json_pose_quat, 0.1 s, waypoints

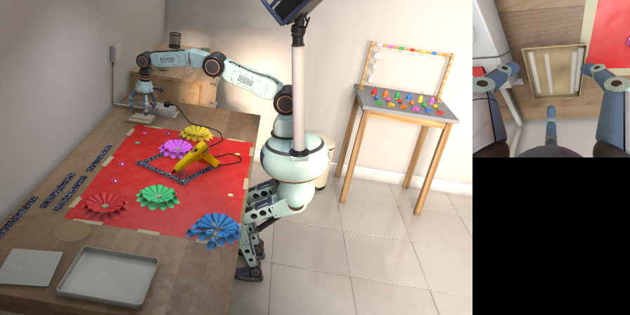R 665 -86 813, 0 0 -100, 56 83 0, 108, tips 0 -64 147, 52 30 147, -53 30 147. Base. Camera 75 2082 1722, 4 -89 -45, -99 -10 13
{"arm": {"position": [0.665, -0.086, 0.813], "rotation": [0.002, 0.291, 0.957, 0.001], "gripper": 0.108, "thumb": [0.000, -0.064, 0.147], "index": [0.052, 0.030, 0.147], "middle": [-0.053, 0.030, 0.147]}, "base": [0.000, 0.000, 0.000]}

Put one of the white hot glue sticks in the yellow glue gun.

{"arm": {"position": [0.659, -0.097, 0.807], "rotation": [0.002, 0.480, 0.877, 0.001], "gripper": 0.078, "thumb": [0.000, -0.052, 0.147], "index": [0.036, 0.020, 0.144], "middle": [-0.037, 0.021, 0.145]}, "base": [0.001, -0.001, 0.000]}
